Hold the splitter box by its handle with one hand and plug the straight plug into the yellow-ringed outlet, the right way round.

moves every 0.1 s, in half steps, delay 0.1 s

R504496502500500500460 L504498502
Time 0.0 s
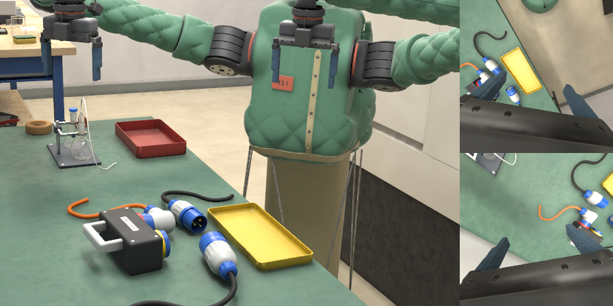C518 R413581626500600500595500470110e374546745 L540577612500600500596500470110e665540620

R506500501500504500460
R512504497499508502460
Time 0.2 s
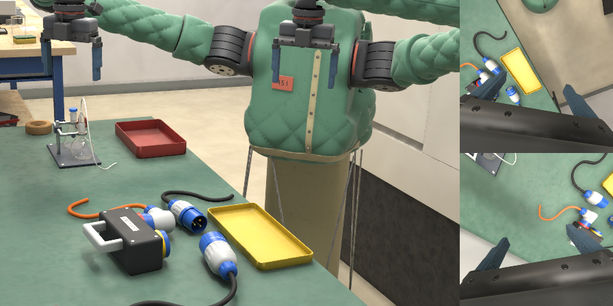C518 R413581626500600500595500470110e374546745 L540577612500600500595500470110e665540620

R520512494498516504460
R529520489500526504473
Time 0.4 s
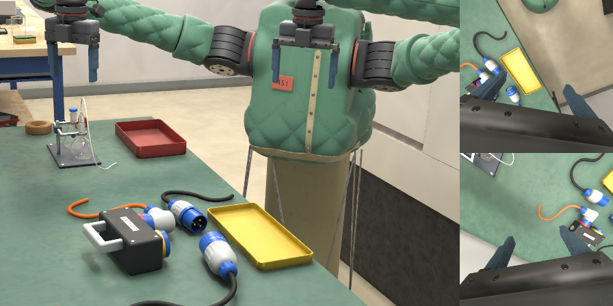C518 R414582626499600500594501466076e374546745 L540577612500600500595500470110e665540620

R535526485500532504500
R540528485500536504500
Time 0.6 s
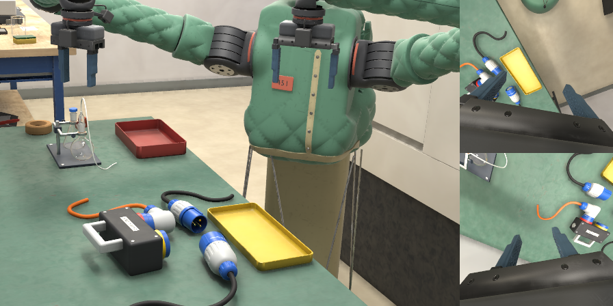C518 R417585624498600500590502456060e374546743 L540577612500600500595500470110e665540620

R540528485499536506500e514488460
R540528485498536505500e516486459
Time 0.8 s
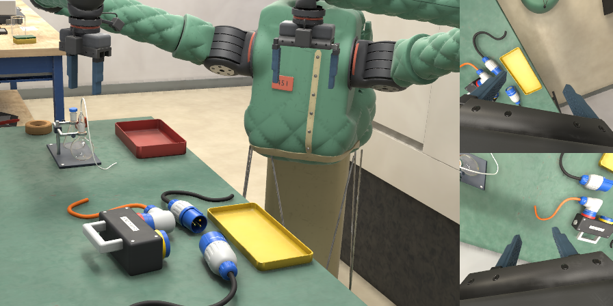C518 R421588623496600501583504444060e375545740 L540577612500600500595500470110e665540620

R540528485498536505500e515492456
R540528485500536504500e516492455
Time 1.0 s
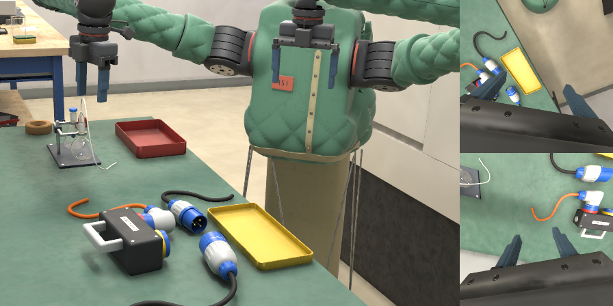C518 R425592621494600500574505433060e377543737 L540577612500600500595500470110e665540619

R540528485500536504500
R539528487498536505500
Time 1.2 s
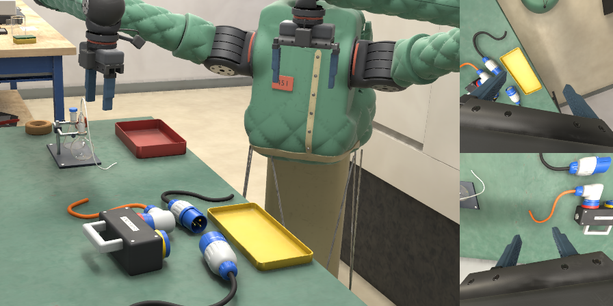C518 R429595619492600502565506424060e378542733 L540577612500600500595500470110e665540620

R540530485498536505500
R540530485499536506500
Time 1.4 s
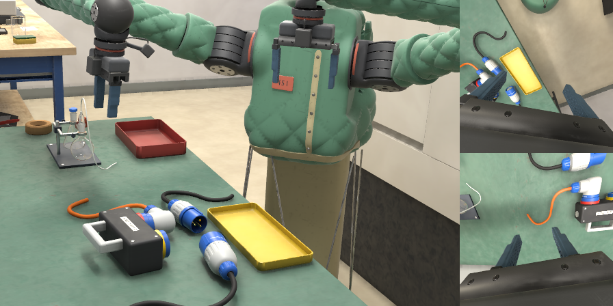C518 R433599617490600502553507416060e380541730 L540577612500600500595500470110e665540619

R542530486500536504500e525490445
R542528486500536504500
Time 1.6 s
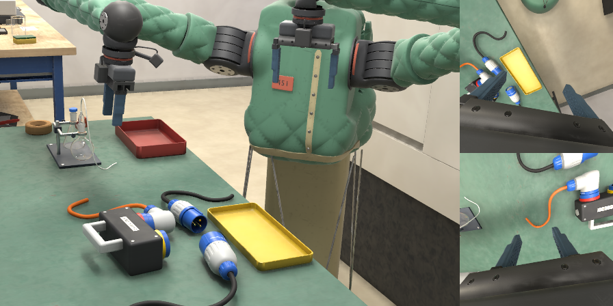C518 R437603616488599504541508409060e382540726 L540577612500600500595500470110e665540619

R540526485498536505500
R540528485498536505500
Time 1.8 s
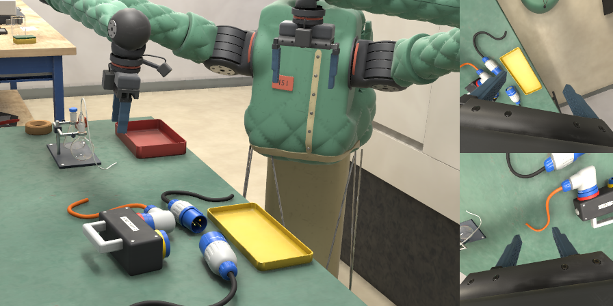C518 R441606614487599505529509405060e384539722 L540577612500600500595500470110e665540619

R539530487499536506500
R539530487500536504500
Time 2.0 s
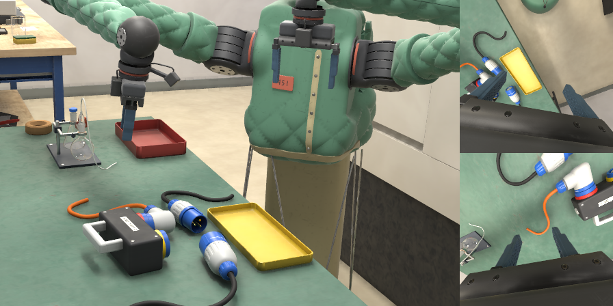C518 R446609612486599506515508401060e386538717 L540577612500600500595500470110e665540619

R540528485498536504500e531496446
R540528485498536505500
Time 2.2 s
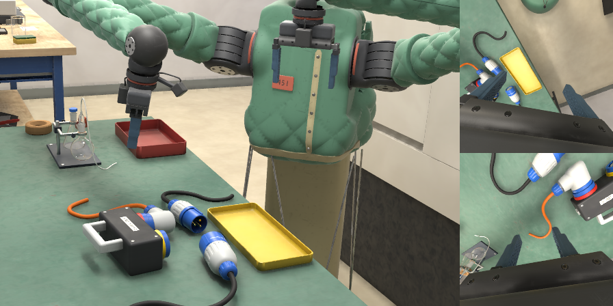C518 R450613611485599508501509400060e389538712 L540577612500600500595500470110e665540619

R541528488499536506500
R539530487499536506500
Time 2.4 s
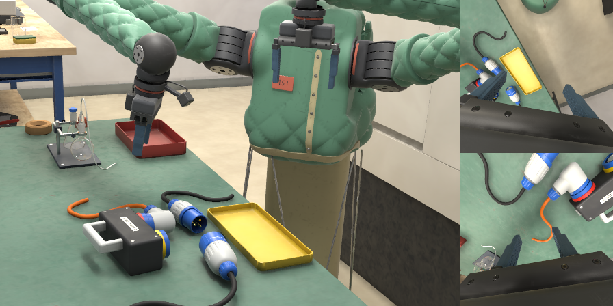C518 R454616609484598510488508401060e392536708 L540577612500600500595500470110e665540619

R540530485499536506500
R540530485498536504500
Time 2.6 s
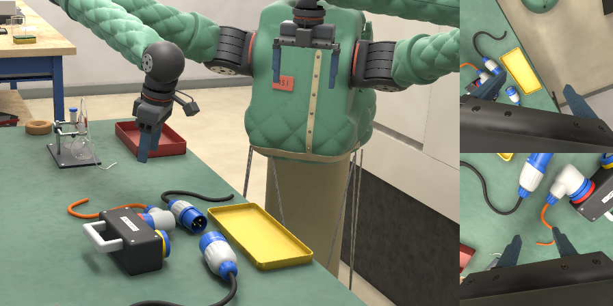C518 R458620607483598512474507404060e395536703 L540577612500600500595500470110e665540619

R539528487498536504500e535506448
R539528487499536506500e537506447
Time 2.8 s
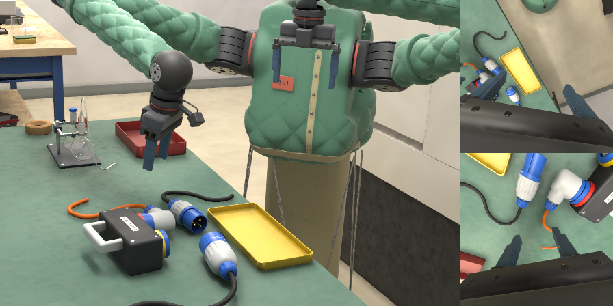C518 R462624606484598514461507408060e398537699 L540577612500600500595500470110e665540619

R539528487499536506500e537508447
R539530487498536504500e537512449
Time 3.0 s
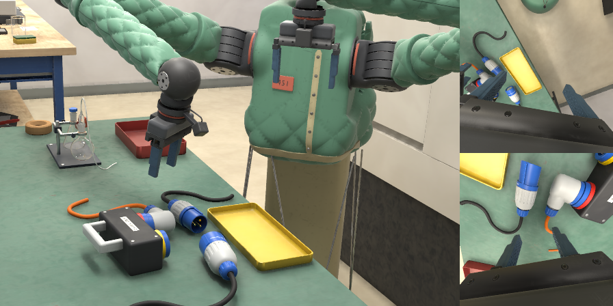C518 R466627604483597516448505415060e402536694 L540577612500600500595500470110e665540620

R539528487498534504500
R540530485498536505500
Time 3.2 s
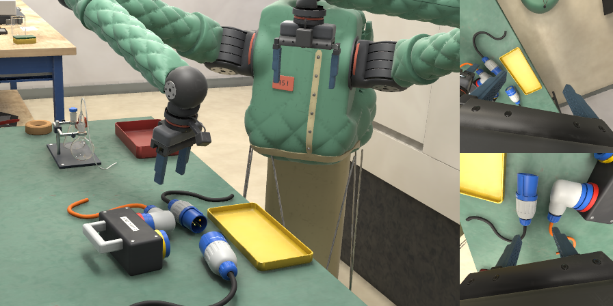C518 R471630602484597518437504422060e405536690 L540577612500600500595500470110e665540620

R537528486498534505500
R536528488500534504500
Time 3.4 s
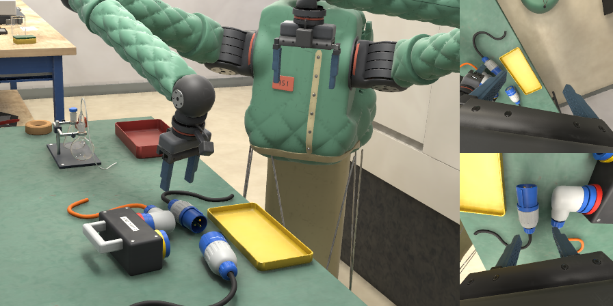C518 R475634600485597519427502431060e409537686 L540577612500600500595500470110e665540620

R528522491500528504500
R520514494499520502500
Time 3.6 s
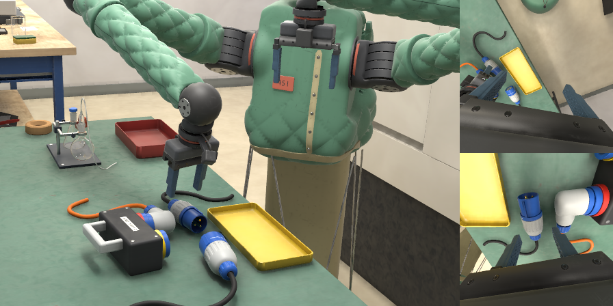C518 R479637599485597522420501441060e412538682 L540577612500600500595500470110e665540620

R512506499497510501500
hold
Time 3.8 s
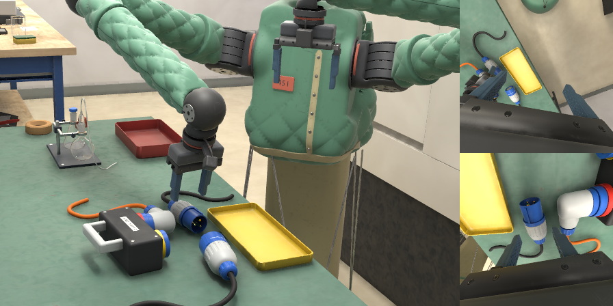C518 R480638598486597522416500446060e414539680 L541577612500600500595500470110e665540620

R501498503500500500500
hold
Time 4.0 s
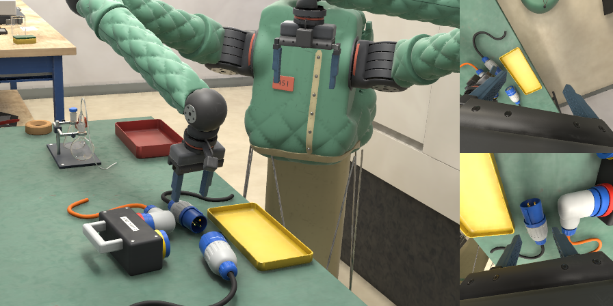C518 R481639598486597522416500446060e415539679 L540577612500600500595500470110e665540620

hold
hold
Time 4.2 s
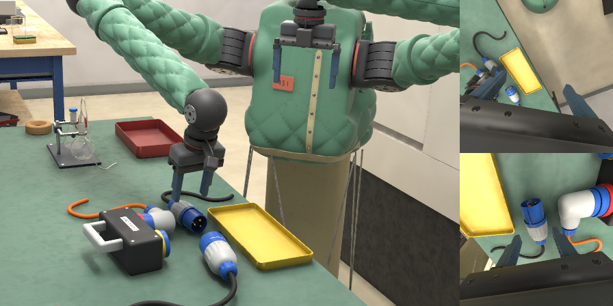C518 R481639598486597522416500446060e415539679 L541577612500600500595500470110e665540620

hold
R496494505
hold
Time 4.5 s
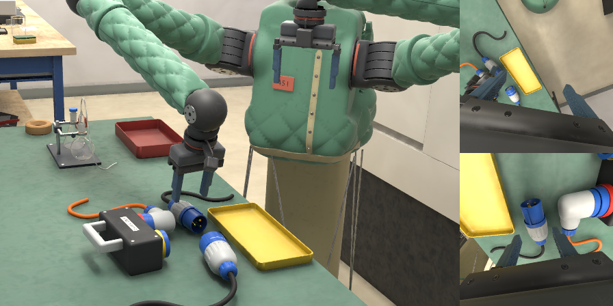C518 R481639598486597522416500446060e415539679 L541577612500600500595500470110e665540620

hold
hold
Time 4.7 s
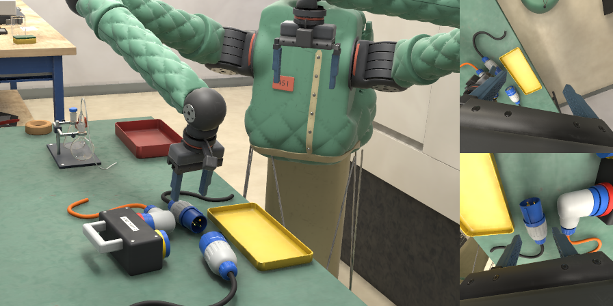C518 R480638599486597522416500446060e414539679 L540577612500600500595500470110e665540620

R501498503
R500506504
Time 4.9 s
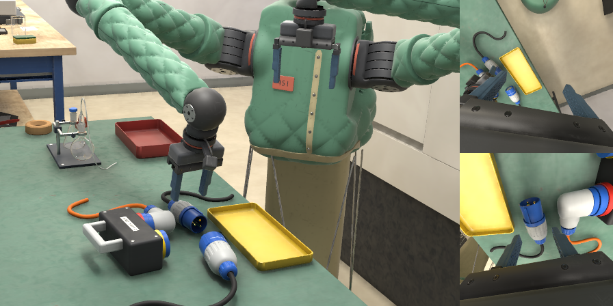C518 R480638599486597522416500446060e414539679 L540577612500600500595500470110e665540620

R498514505
R496528509
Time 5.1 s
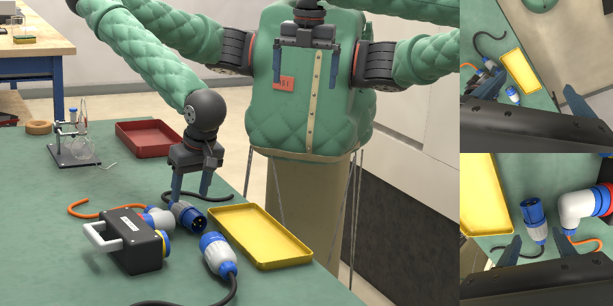C518 R481640599486597522416500446060e414539679 L540577612500600500595500470110e665540620

R495538511e506524483
R493542510
